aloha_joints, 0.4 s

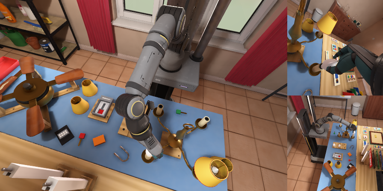R joints 15 40 9 72 34 56 -81, 595 9 1013, 0 0 -100, 57 82 -1, 21, tips 13 16 105, 13 62 105, 5 37 60. Torso joints 586. Base. Camera 704 -23 1511, -54 -10 -83, -27 96 6
[0.270, 0.699, 0.149, 1.260, 0.587, 0.981, -1.421, 0.26, 0.013, 0.016, 0.105, 0.013, 0.062, 0.105, 0.005, 0.037, 0.060, 0.586, 0.000, 0.000, 0.000]

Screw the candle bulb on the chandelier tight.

[0.294, 0.888, 0.205, 0.955, 0.512, 1.300, -1.639, 0.26, 0.012, 0.015, 0.105, 0.013, 0.062, 0.105, 0.005, 0.037, 0.061, 0.586, 0.000, 0.000, 0.000]
